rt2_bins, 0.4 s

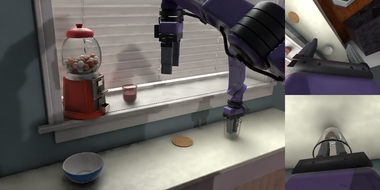R 280 -611 684, 0 0 -100, 71 71 0, 23. L 493 -88 1102, 0 0 -100, 0 100 0, 94. Camera 346 671 1273, 28 -91 -32, -96 -29 0

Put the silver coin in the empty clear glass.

0 128 128 122 128 128 128 201 128 128 128 128 128 128 0
